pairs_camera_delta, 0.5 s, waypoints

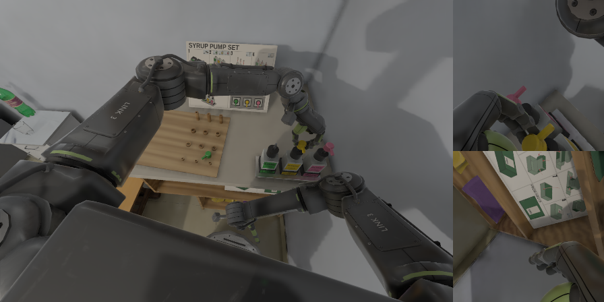R 135 310 681, 44 83 35, 29 -50 82, 96, tips 15 -12 123, 21 106 124, 4 106 125, -13 107 122, -28 104 102. L 250 -25 551, 2 58 81, -96 -21 17, 18, tips 16 -31 124, 24 -64 125, 6 -63 125, -10 -43 56, -22 -41 51. Base. Head 16 56. Camera 1425, 0 -55 -83

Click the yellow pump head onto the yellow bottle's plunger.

R: position x=+0 y=-1 z=+0 thumb thumb_x=+0 thumb_y=+0 thumb_z=+0 index index_x=+0 index_y=+0 index_z=+0 ring ring_x=+0 ring_y=+0 ring_z=+0 | L: position x=-1 y=+0 z=+1 rotation rx=+0.0 ry=-0.4 rz=+0.3 grip=-15 thumb thumb_x=+1 thumb_y=-19 thumb_z=-6 index index_x=-2 index_y=+11 index_z=-3 middle middle_x=+0 middle_y=+8 middle_z=-3 ring ring_x=+0 ring_y=+0 ring_z=+0 little little_x=+1 little_y=+1 little_z=+1 | base forward=+0 left=+0 turn_left=+0.0 | head pan=+0.1 tilt=+0.0
